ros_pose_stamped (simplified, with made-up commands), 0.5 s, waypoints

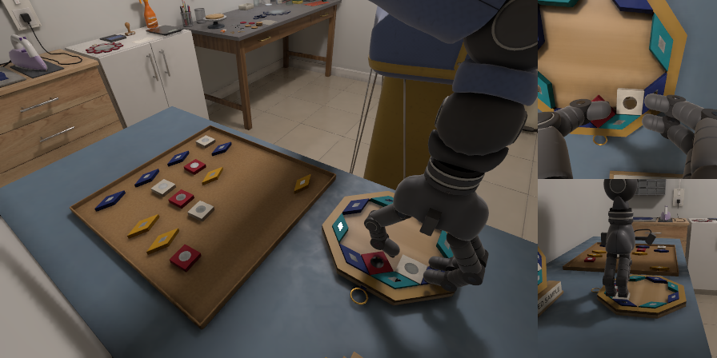R 758 38 36, 1 0 -100, 17 98 0, 43, tips 0 -34 159, 15 32 160, -15 32 160. Camera 1103 -26 461, -67 -38 -64, -46 89 -5
pose: {position: {x: 0.7584, y: 0.0382, z: 0.0362}, orientation: {x: 0.087, y: 0.996, z: -0.001, w: 0.003}}
gripper: {position: 0.0427}
thumb: {thumb_x: 0.0000, thumb_y: -0.0336, thumb_z: 0.1586}
index: {index_x: 0.0152, index_y: 0.0317, index_z: 0.1601}
middle: {middle_x: -0.0152, middle_y: 0.0317, middle_z: 0.1601}

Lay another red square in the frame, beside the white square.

pose: {position: {x: 0.8227, y: -0.1292, z: 0.0535}, orientation: {x: 0.069, y: 0.998, z: -0.003, w: 0.001}}
gripper: {position: 0.0428}
thumb: {thumb_x: 0.0000, thumb_y: -0.0338, thumb_z: 0.1587}
index: {index_x: 0.0152, index_y: 0.0312, index_z: 0.1600}
middle: {middle_x: -0.0152, middle_y: 0.0312, middle_z: 0.1600}
